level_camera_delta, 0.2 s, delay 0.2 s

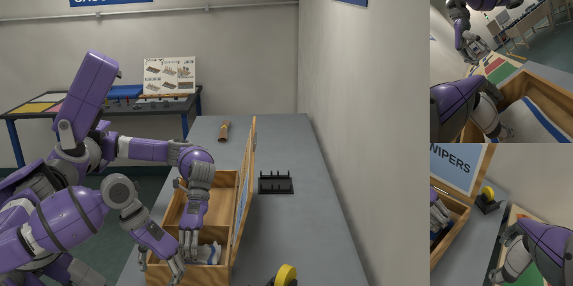R -165 595 730, -20 98 5, 94 20 -27, 59, tips 15 10 124, 21 84 125, 4 84 126, -13 84 122. L -115 684 927, -3 99 -16, 21 16 96, 58, tips 15 -10 125, 21 -84 126, 4 -83 125, -13 -84 122. Base. Camera 1628, -2 37 93, 100 6 0

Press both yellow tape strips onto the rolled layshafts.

R500500500500500500501t500500500i500500500r500500500 L499476490492497502499t500500500i500500500m500499499 B500500500
